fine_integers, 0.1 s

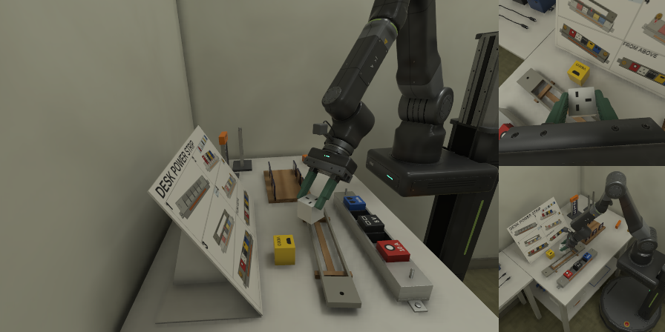R 507 295 117, 54 37 -75, 57 -82 1, 44. Base. Camera 651 807 418, -1 -93 -37, -100 3 -6
50659,29536,11738,-26329,-8286,-9962,4388,0,0,0

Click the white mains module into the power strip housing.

49586,30212,12039,-25655,-9096,-9710,2988,1,-7,1
